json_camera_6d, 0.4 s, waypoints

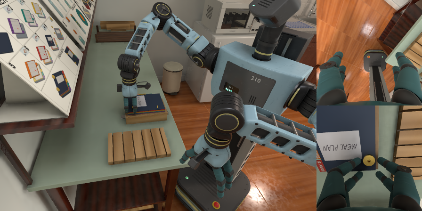R -130 7 883, -6 78 62, 16 62 -77, 35, tips 18 -26 131, 19 26 131, -19 23 130, -19 -23 131. L 130 185 530, -5 78 62, -67 -49 56, 112, tips 19 66 131, 19 -66 131, -19 -66 131, -19 66 131. Base. Camera 1449, 6 -78 -62
{"right": {"position": [-0.130, 0.007, 0.883], "rotation": [0.986, -0.054, 0.159, 0.158, 0.618, -0.770], "gripper": 0.035, "thumb": [0.018, -0.026, 0.131], "index": [0.019, 0.026, 0.131], "middle": [-0.019, 0.023, 0.130], "ring": [-0.019, -0.023, 0.131]}, "left": {"position": [0.130, 0.185, 0.530], "rotation": [-0.742, 0.386, -0.548, -0.668, -0.492, 0.559], "gripper": 0.112, "thumb": [0.019, 0.066, 0.131], "index": [0.019, -0.066, 0.131], "middle": [-0.019, -0.066, 0.131], "ring": [-0.019, 0.066, 0.131]}, "base": [0.000, 0.000, 0.000]}

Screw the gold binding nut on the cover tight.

{"right": {"position": [-0.121, 0.013, 0.871], "rotation": [0.512, -0.511, 0.691, 0.857, 0.357, -0.371], "gripper": 0.035, "thumb": [0.018, -0.025, 0.131], "index": [0.019, 0.026, 0.131], "middle": [-0.019, 0.025, 0.131], "ring": [-0.019, -0.026, 0.131]}, "left": {"position": [0.130, 0.186, 0.530], "rotation": [-0.742, 0.386, -0.547, -0.668, -0.493, 0.558], "gripper": 0.112, "thumb": [0.019, 0.066, 0.131], "index": [0.019, -0.066, 0.131], "middle": [-0.019, -0.066, 0.131], "ring": [-0.019, 0.066, 0.131]}, "base": [0.000, 0.000, 0.000]}
